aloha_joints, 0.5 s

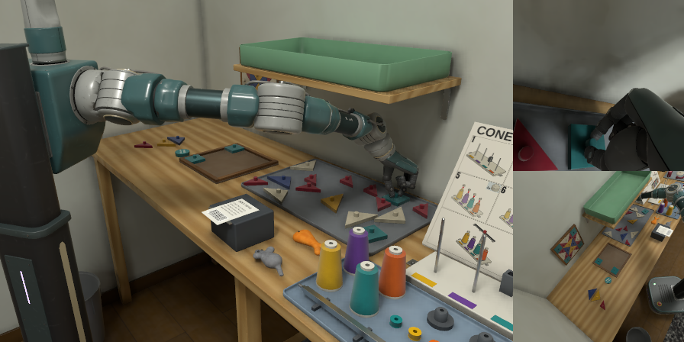R joints 56 88 -78 61 69 -42 53, 411 -766 30, 1 0 -100, 44 -90 0, 2, tips 15 33 124, 16 56 125, 6 43 72, -10 40 65, -21 39 58. Torso joints 651. Base. Camera -732 -727 558, 88 28 -39, 29 -96 -3
[0.972, 1.537, -1.360, 1.062, 1.206, -0.727, 0.932, 0.02, 0.015, 0.033, 0.124, 0.016, 0.056, 0.125, 0.006, 0.043, 0.072, -0.010, 0.040, 0.065, -0.021, 0.039, 0.058, 0.651, 0.000, 0.000, 0.000]

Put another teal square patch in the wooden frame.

[1.004, 1.621, -1.309, 1.290, 1.165, -0.775, 0.877, 0.00, 0.016, 0.042, 0.121, 0.017, 0.048, 0.123, 0.007, 0.044, 0.067, -0.010, 0.040, 0.059, -0.021, 0.039, 0.055, 0.651, 0.000, 0.000, 0.000]
